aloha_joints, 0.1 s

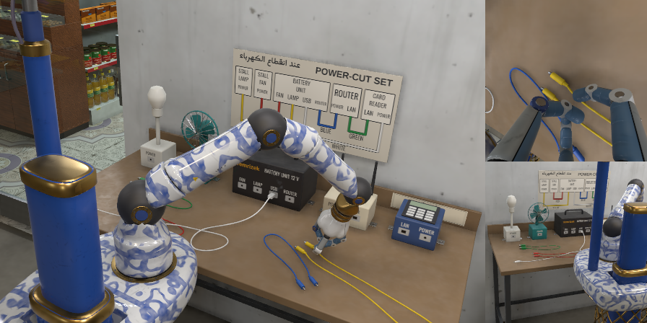R joints 49 52 6 81 -159 -60 -128, 482 -293 33, 15 39 -91, -32 -85 -42, 22, tips 0 18 113, 17 10 133, -16 9 133. Torso joints 533. Base. Camera -723 -718 894, 78 45 -43, 52 -85 4
[0.857, 0.903, 0.097, 1.416, -2.773, -1.044, -2.227, 0.15, 0.000, 0.018, 0.113, 0.017, 0.010, 0.133, -0.016, 0.009, 0.133, 0.533, 0.000, 0.000, 0.000]

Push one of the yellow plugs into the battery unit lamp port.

[0.857, 0.904, 0.097, 1.415, -2.773, -1.044, -2.228, 0.20, 0.000, 0.028, 0.101, 0.017, 0.010, 0.133, -0.017, 0.010, 0.132, 0.533, 0.000, 0.000, 0.000]
